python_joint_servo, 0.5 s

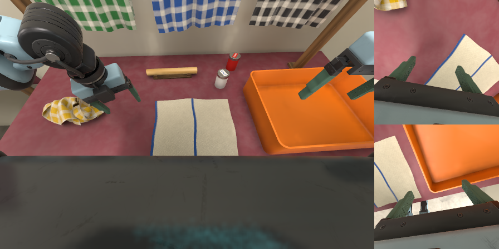R joints 15 124 23 124 122 -77 42, 381 -339 1047, 0 0 -100, 0 -100 0, 110. L joints 130 54 -97 127 -88 84 -82, 423 209 950, 10 -4 -99, 41 -91 8, 92. Torso joints 393. Base. Head 0 63. Camera 182 0 1276, 45 0 -89, 0 -100 0
right.servo_j([0.260, 2.171, 0.393, 2.173, 2.122, -1.339, 0.725])
right.gripper.move(0.110)
left.servo_j([2.265, 0.937, -1.699, 2.221, -1.533, 1.458, -1.434])
left.gripper.move(0.092)
torso.move(0.393)
base.move(0.000, 0.000, 0.000)
head.move(0.001, 1.101)

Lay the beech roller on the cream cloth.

right.servo_j([0.258, 2.171, 0.392, 2.173, 2.121, -1.338, 0.725])
left.servo_j([2.241, 0.823, -1.720, 2.114, -1.633, 1.409, -1.100])
left.gripper.move(0.082)
